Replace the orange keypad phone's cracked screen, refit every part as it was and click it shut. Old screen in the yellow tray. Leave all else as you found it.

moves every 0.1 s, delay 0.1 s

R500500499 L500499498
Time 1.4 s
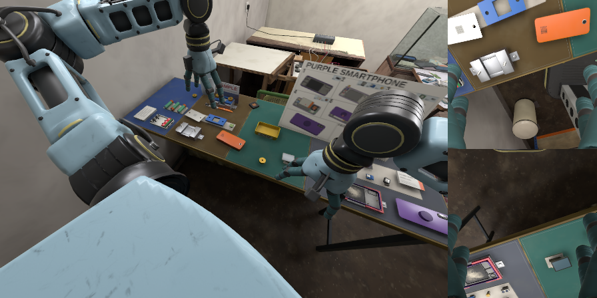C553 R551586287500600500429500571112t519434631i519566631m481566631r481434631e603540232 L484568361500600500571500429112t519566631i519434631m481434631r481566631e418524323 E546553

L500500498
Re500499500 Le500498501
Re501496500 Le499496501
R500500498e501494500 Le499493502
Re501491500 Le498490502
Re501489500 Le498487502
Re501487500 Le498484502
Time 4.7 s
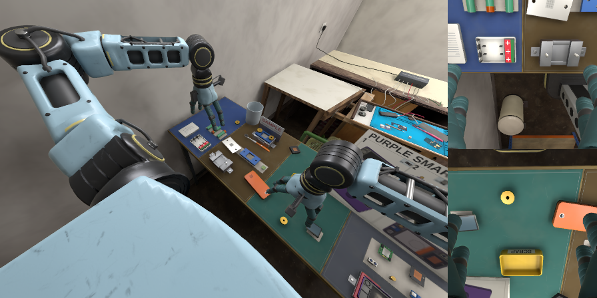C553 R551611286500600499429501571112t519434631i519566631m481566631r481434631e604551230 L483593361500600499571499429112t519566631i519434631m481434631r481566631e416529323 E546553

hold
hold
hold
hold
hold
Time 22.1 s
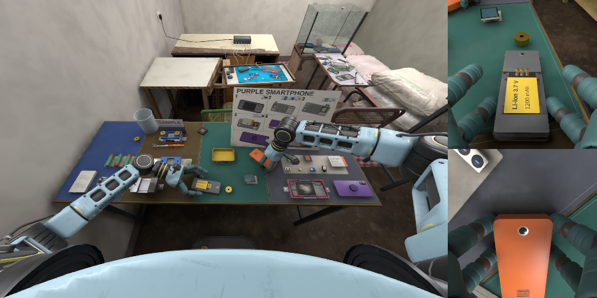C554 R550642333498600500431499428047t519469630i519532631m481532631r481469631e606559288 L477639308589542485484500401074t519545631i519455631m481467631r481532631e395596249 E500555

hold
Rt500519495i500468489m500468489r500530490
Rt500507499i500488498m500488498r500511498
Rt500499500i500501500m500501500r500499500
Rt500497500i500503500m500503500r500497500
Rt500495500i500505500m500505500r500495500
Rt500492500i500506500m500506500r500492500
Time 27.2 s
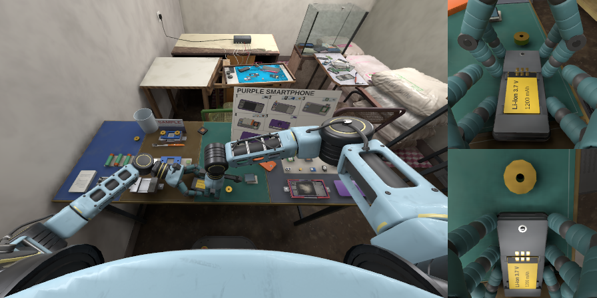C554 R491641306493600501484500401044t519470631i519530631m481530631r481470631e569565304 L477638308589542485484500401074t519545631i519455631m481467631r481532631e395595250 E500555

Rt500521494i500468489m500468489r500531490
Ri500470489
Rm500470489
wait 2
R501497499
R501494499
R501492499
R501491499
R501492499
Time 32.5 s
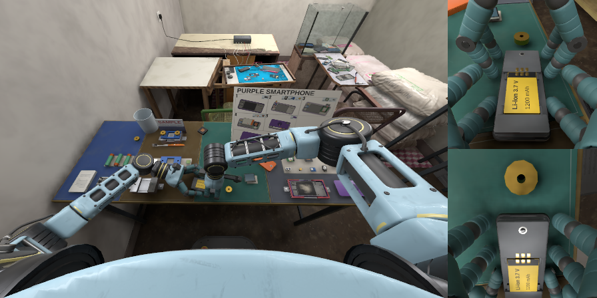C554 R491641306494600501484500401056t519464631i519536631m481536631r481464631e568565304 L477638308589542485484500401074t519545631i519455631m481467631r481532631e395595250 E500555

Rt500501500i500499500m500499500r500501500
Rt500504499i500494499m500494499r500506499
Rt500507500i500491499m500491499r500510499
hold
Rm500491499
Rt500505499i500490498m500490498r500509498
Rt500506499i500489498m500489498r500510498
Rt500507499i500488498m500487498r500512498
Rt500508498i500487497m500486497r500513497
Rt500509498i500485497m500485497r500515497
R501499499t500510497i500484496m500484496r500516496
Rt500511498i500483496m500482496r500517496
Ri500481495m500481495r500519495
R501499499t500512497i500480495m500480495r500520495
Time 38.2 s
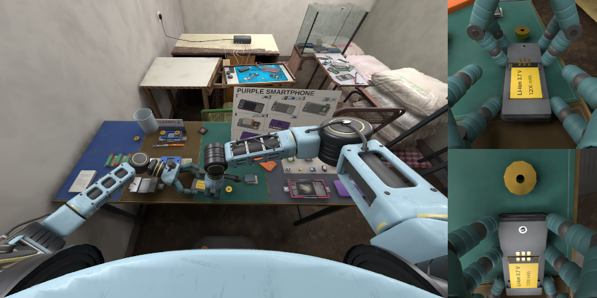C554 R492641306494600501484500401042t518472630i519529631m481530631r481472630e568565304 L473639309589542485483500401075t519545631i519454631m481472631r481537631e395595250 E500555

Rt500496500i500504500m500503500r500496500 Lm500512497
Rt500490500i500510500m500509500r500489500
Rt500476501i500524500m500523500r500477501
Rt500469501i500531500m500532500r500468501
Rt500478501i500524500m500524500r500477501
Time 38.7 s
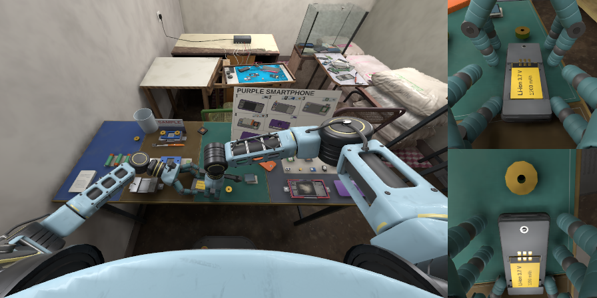C554 R492641306494600501484500401076t518454631i519546632m481546632r481456631e568565304 L473639309589542485483500401075t519545631i519454631m481472631r481537631e395595250 E500555

Rt500487500i500515499m500515499r500483499
hold
Rt500497500
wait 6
R501499499
R501493499
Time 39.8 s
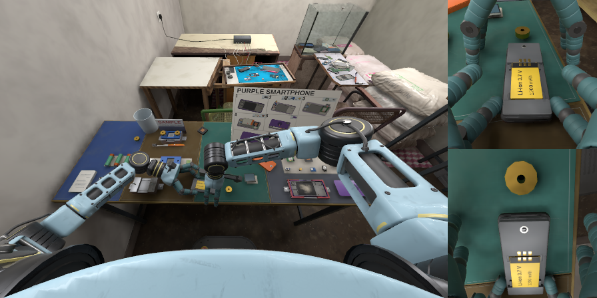C554 R492641306494600501484500401112t518434631i519566631m481566631r481434631e568565304 L473639309589542485483500401075t519545631i519454631m481472631r481537631e395595250 E500555

R501484499
R501470499500501500500
R501456499500504500500
R500454499499512500500
R500464499498525500500
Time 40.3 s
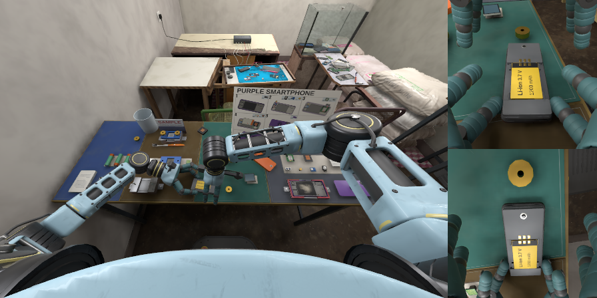C554 R492631306494600501482500402112t518434632i519566631m481566631r481434631e570561305 L473639309589542485483500401075t519545631i519454631m481472631r481537631e395595250 E500555

R499479499497537500500
R498491499497544499500e496498501
R497497499497547499500e496503500
R498499499498548499500
R498499499498548499500
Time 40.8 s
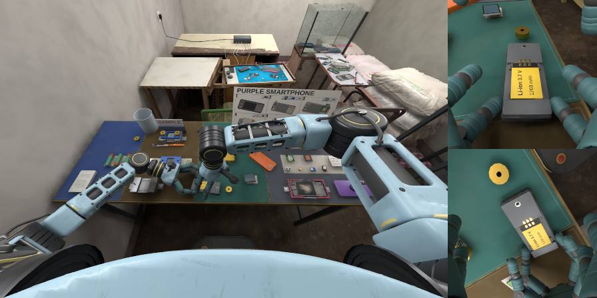C554 R491624306495600500436497423112t518434632i519566631m481566631r481434631e569559305 L473639309589542485483500401075t519545631i519454631m481472630r481537631e395595250 E500555

R498499499499548500500
R498500499498548500500
R497500499499548500500e495504500
R494506499499546500500
R488515500499543499500
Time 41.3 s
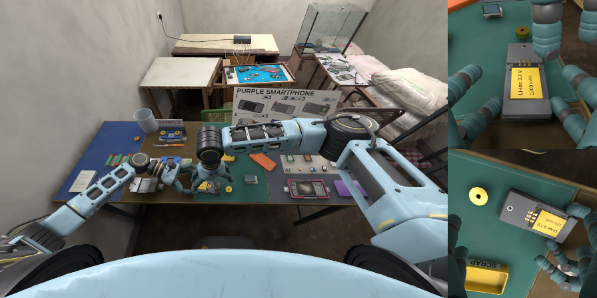C554 R490624306496600501402497478112t518434632i519566631m481566631r481434631e568562305 L473639309589542485483500401075t519545631i519454631m481472630r481537631e395595250 E500555

R484524501499534500500
R482529503499522500500
R485526502
hold
hold
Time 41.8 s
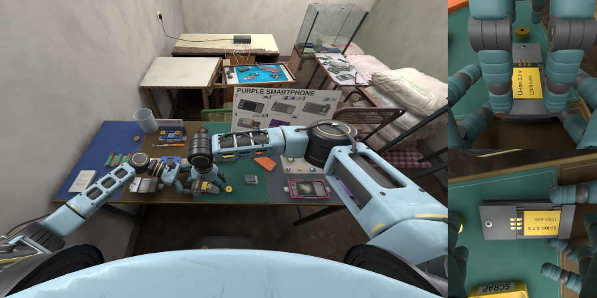C554 R484633307498600501401498515112t518434632i519566631m481566631r481434631e561567304 L473638309589542485483500401075t519545631i519454631m481472630r481537631e395595250 E500555

R499502499
hold
hold
R500507499500499500500
R500514499
R500519499
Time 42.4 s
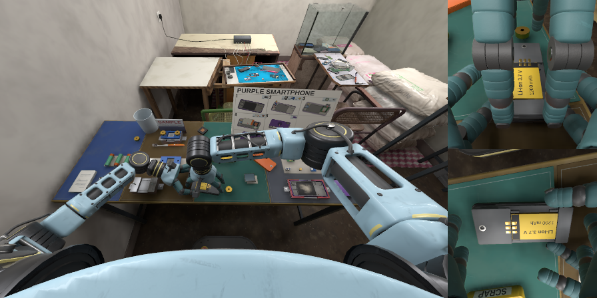C554 R483635307497600501401497515112t518434632i519566631m481566631r481434631e560568304 L473639309589542485483500401075t519545631i519454631m481472630r481537631e395595250 E500555

R500517499500499500500
R500511498
R500506499
hold
hold
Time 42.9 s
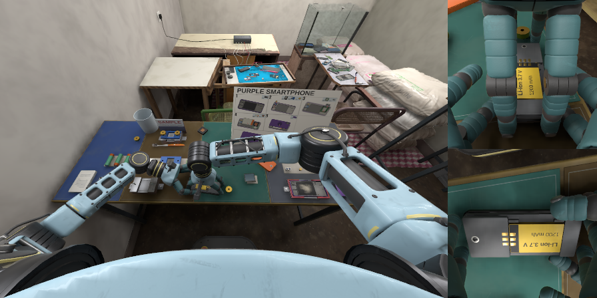C554 R482640306498600500401498514112t518434632i519566631m481566631r481434631e559571303 L473639309589542485483500401075t519545631i519454631m481472630r481537631e395595250 E500555

hold
R501499499
Rt501503501i500495502m500495502r500505502
Rt500512503i500481505m500481505r500519505
Rt500504501i500493502m500494502r500506502
Rt500513503i500478504m500478504r500522504
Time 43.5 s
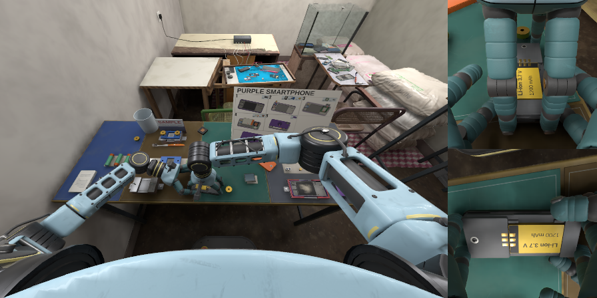C554 R482641307497600500401497514110t518437632i519563632m481563632r481437632e559571303 L473639309589542485483500401075t519545631i519454631m481472630r481537631e395595250 E500555

Rt500525504i500460504m500461504r500540504
Rt500530504i500454502m500454502r500547502
Ri500454502
hold
Rm500455502
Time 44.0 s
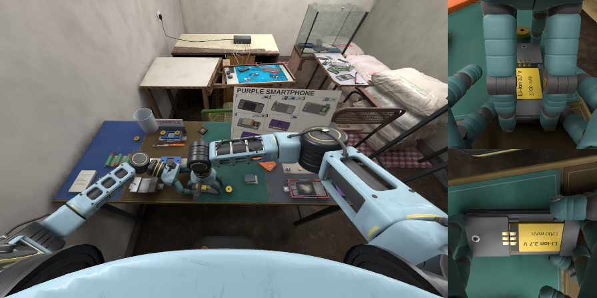C554 R482640307498600500401498514106t518439633i519561632m481561633r481439633e559571303 L473639309589542485483500401075t519545631i519454631m481472630r481537631e395595250 E500555

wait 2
R501500499
R501497499
R501495499
R501494499
R501493499
R501493499
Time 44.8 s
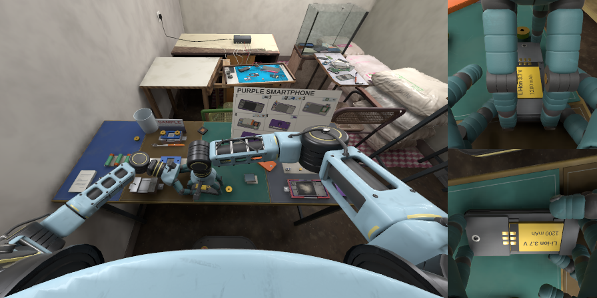C555 R483639306498600500401498514106t518439633i519561632m481561633r481439633e559570303 L473638309589542484483500401075t519545631i519454631m481473630r481538631e395595250 E500555

R501493500
R501495500
hold
R500498499
hold
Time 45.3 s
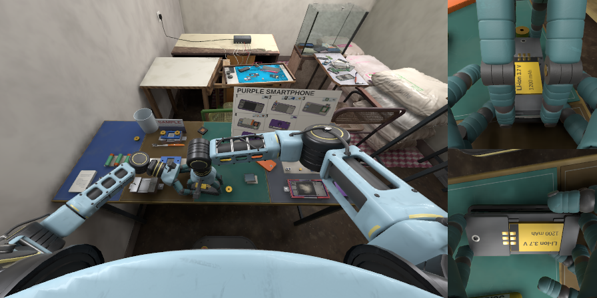C554 R483637307498600500401498514106t518439633i519561632m481561633r481439633e559570303 L473639309589542484483500401075t519545631i519454631m481473630r481538631e395595250 E500555

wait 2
Lt500501500
Lt500504501i500497501m500504501r500497501
Lt500510501i500490501m500488504r500509502
Lt500516501i500484501m500471503r500520502
Lt500516499i500483499m500465500r500526499
Lm500469498r500522498
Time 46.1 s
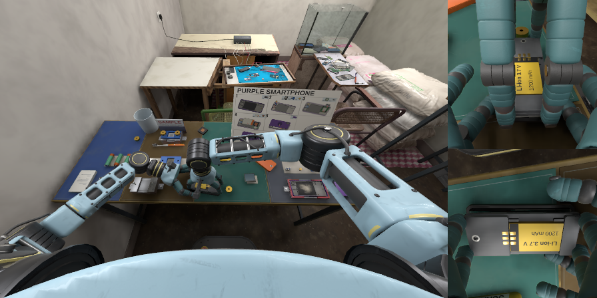C554 R482637307498600501401497514106t518439633i519561632m481561633r481439633e559569303 L473638309589542484483500402100t519559632i519443632m481462634r481549634e395595250 E500555

Li500494499m500477496
Lm500484496r500508498
Lm500488496r500505498
L499499498t500494500i500507500m500501498r500497499
R501496499 L492492500501500500500t500488500i500513500m500512500r500489499
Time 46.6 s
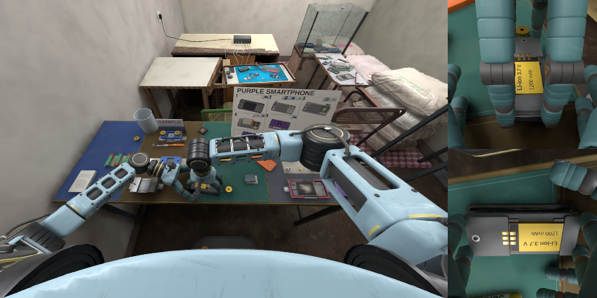C554 R482637307498600500401497514106t518439633i519561632m481561633r481439633e559569303 L473639309589542484483500401112t519565631i519434631m481432630r481566631e395595250 E500555

R504493499 L482484502503501501500t500488500i500512500m500514501r500488500
R516487500500502500500 L474477503512506503500t500489500i500511500m500513501r500488500
R532483502500504500500 L471475502522511505500t500489499i500511500m500512500r500488500
R548484512500509500500e546488499 L475479500531517506500t500489494i500512496m500512499r500488497
R559488522500514499500e553486496 L481485498535520507500t500488488i500511490m500511493r500488491
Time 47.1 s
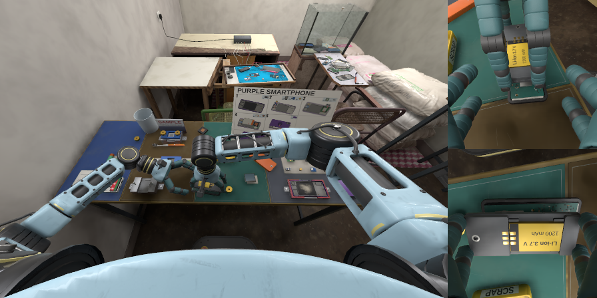C554 R488633307497600501401497516106t518439633i519561632m481561633r481439633e564568304 L465632310587547485476513404079t519547631i519452631m481450631r481549631e391590249 E500555

R564494530500518499500 L487491498537523508500t500484483i500515484m500513487r500485485
R565497534500520499500 L489494497537524509500t500486486i500515484m500516483r500485484
R565499537500520499500 L489494497536526509500t500490489i500512487m500513485r500488486
R565499537500520498500 L490494497535528509500t500491494i500509491m500510489r500491490
R565500537500521498500 L490494497533529510500t500498497i500508495m500508493r500492494
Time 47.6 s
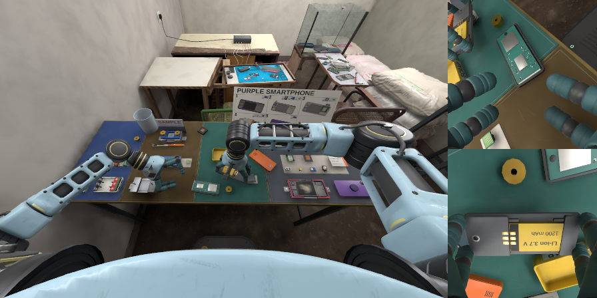C554 R512631320498600501408498539106t518439633i519561632m481561633r481439633e584564300 L459629309576564487446550433038t519526611i519472613m481471614r481528613e385584247 E500555

R565500537501521498500 L490494498532530510500t500497499i500502498m500507497r500498498
R565500537501521499500 L490495498531531510500t500498500i500503499m500503498r500497499
R563502536501520499500e527493484 L490495497530532510500t500499499i500501499r500499499
R552509529501516499500e518497488 L490495497528534510500t500497498i500506497m500504497r500494497
R538517521501512499500e509501493 L490495497527535511500t500499500i500501500m500501500r500499500
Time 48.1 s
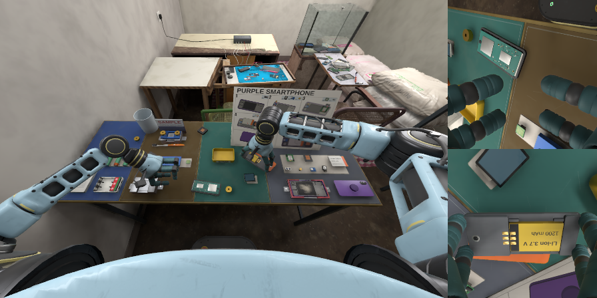C554 R537632335500600501422499563106t518439633i519561632m481561633r481439633e599562293 L454628308561579490421559486029t519522609i519477609m481477609r481523609e383579248 E500555

R522520511501507499500 L489495497525536511500t500497499i500504498m500504498r500496498
R511517505 L489495497524536512500t500500501i500499501m500500501r500501501
R504511501 L489495497522537512500
L490494497521538512500
L490494497519539512500
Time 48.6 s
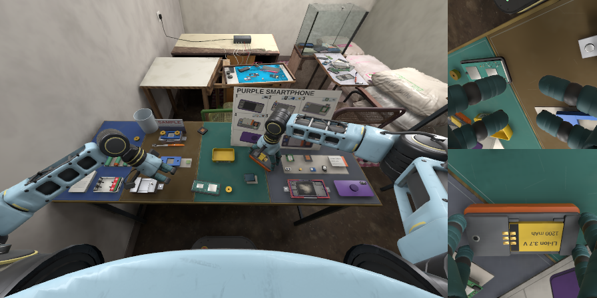C555 R544638339501600502428499569106t518439633i519561632m481561633r481439633e601563291 L450626308543590493420541544025t519521609i519479609m481480609r481521608e381576249 E500555

L490495497517540512500
L490495497515540513500
L490495497514540513500
L490495497513541513500
L490495497511542514500
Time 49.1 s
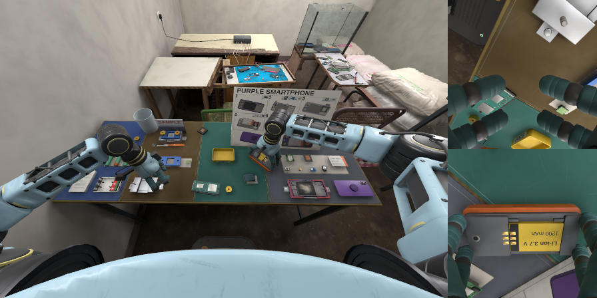C554 R544639339501600502428499569106t518439633i519561632m481561633r481439633e601563291 L445625307523597496453515587026t519521609i519479609m481479609r481521609e381574252 E500555

L490495497509542514500
L490495497507540514500
L492496497505535512500
L493497498503528510500
L496498498502518506500
